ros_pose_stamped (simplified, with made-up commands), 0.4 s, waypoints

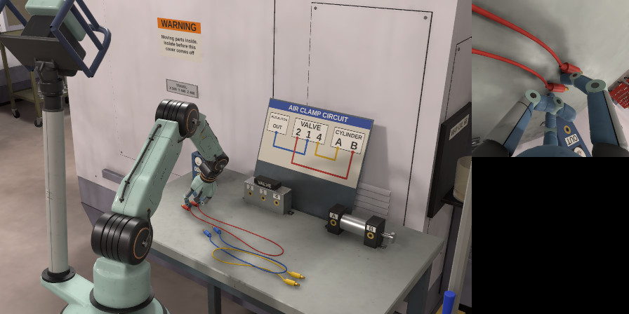R 529 261 9, 5 42 -90, 10 90 43, 39, tips 0 29 102, 23 14 147, -23 14 147. Base. Camera -734 -939 958, 72 57 -40, 62 -78 -1
pose: {position: {x: 0.5286, y: 0.2606, z: 0.0094}, orientation: {x: 0.053, y: 0.974, z: 0.219, w: 0.012}}
gripper: {position: 0.0386}
thumb: {thumb_x: 0.0000, thumb_y: 0.0286, thumb_z: 0.1022}
index: {index_x: 0.0229, index_y: 0.0137, index_z: 0.1466}
middle: {middle_x: -0.0228, middle_y: 0.0136, middle_z: 0.1466}
base: {forward: 0.0000, left: 0.0000, turn_left: 0.000}

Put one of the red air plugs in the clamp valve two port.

pose: {position: {x: 0.5284, y: 0.2615, z: 0.0122}, orientation: {x: 0.049, y: 0.974, z: 0.219, w: 0.011}}
gripper: {position: 0.0382}
thumb: {thumb_x: 0.0000, thumb_y: 0.0286, thumb_z: 0.1023}
index: {index_x: 0.0229, index_y: 0.0108, index_z: 0.1465}
middle: {middle_x: -0.0237, middle_y: 0.0118, middle_z: 0.1465}
base: {forward: -0.0002, left: -0.0002, turn_left: 0.000}
